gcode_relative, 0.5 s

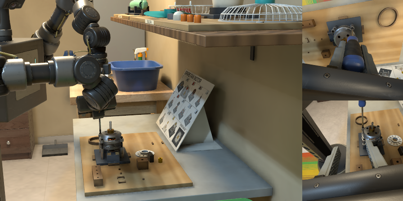R 459 -242 240, -34 81 -47, 90 42 7, 52. L 420 -36 249, -1 1 -100, 4 100 1, 29. Base. Camera 822 -1457 558, -14 96 -22, 99 14 -1

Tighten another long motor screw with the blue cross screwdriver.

T2 G91 G1 X-1.8 Y2.0 Z13.1 A0.0 B0.1 C27.5 S0.5
